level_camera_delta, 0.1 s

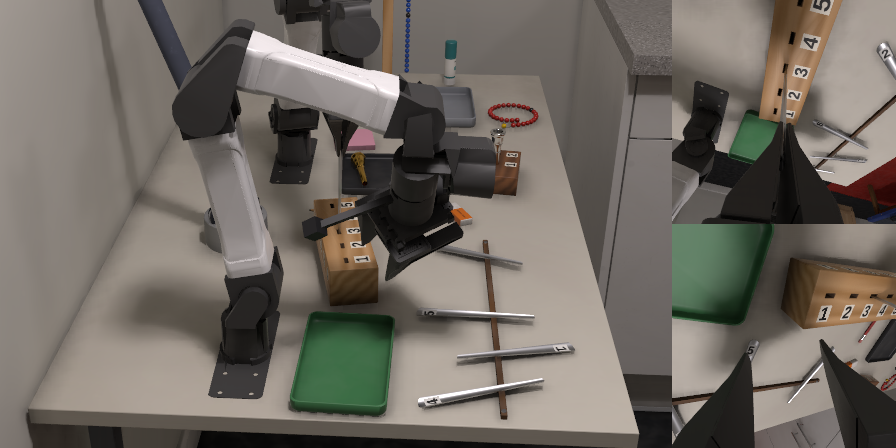R 50 701 1178, -1 87 49, -48 -44 76, 60. L 1 625 1356, 1 97 -25, 99 2 12, 4. Camera 815, 0 48 88, 100 1 0

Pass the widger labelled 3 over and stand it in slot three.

R500500500500500500500 L499503499501500500496
